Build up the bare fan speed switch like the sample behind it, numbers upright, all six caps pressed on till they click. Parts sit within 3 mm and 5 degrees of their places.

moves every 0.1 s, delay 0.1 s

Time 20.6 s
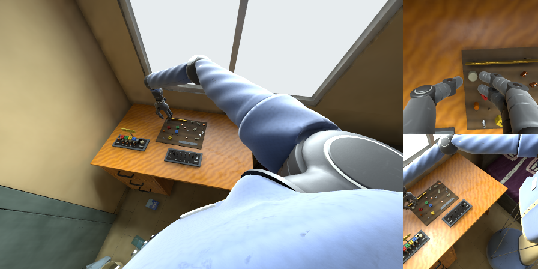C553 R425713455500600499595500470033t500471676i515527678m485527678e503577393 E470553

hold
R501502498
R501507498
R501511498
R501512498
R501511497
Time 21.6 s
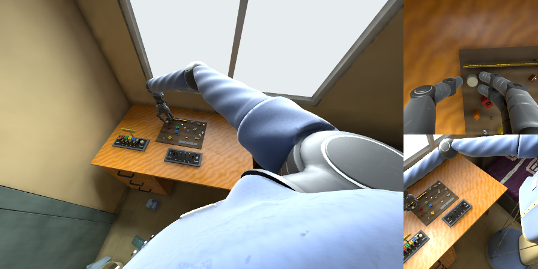C553 R426721454500600499595500470033t500471676i515527678m485527678e501582391 E470553

hold
Rt500504500i500496500m500496500
Ri500495500m500495500
Rt500504500i500495500m500495500
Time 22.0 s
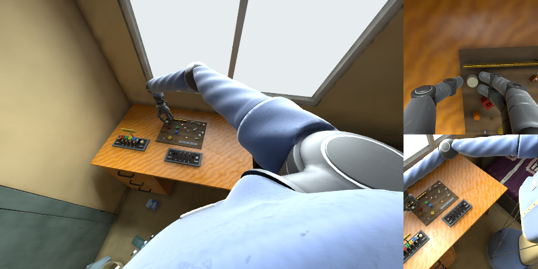C553 R426721454500600499595500470030t500473676i515525678m485525678e500583391 E470553

Rt500504500i500495500m500495500
Rt500504500i500495500m500495500
Rt500504500i500495500m500495500
Rt500504500i500495500m500495500
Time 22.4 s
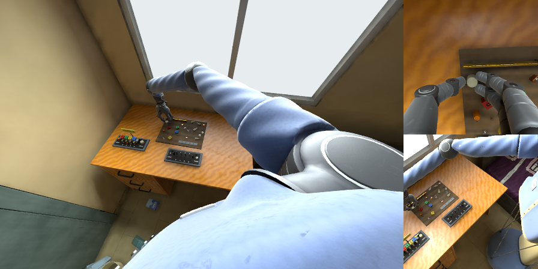C553 R426721454500600499595500470019t500478676i515519678m485519678e500583391 E470553

Rt500504500i500495500m500495500
Rt500501500i500499500m500499500
Rt500503499i500497499m500497499
Rt500506497i500495497m500495497
Rt500507497
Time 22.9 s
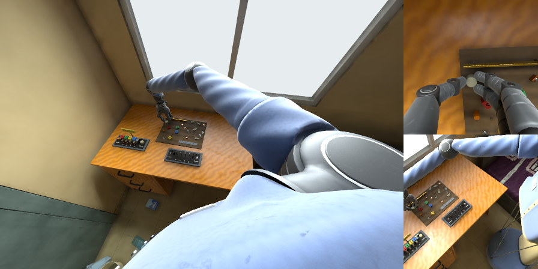C553 R426721454500600499595500470014t500480677i515516678m485517678e500582391 E470553

Rt500508497i500495498m500494498
hold
Rt500507498
hold
hold
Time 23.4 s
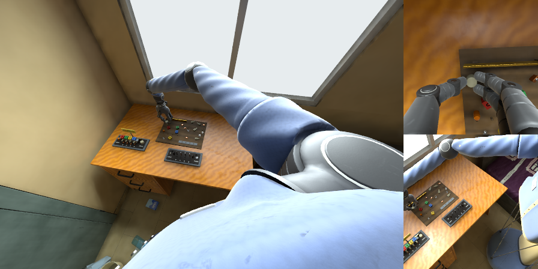C553 R426721454500600499595500470013t500481676i515516678m485516678e500583391 E470553

hold
R500495499
R501491498
R503485496500501500500
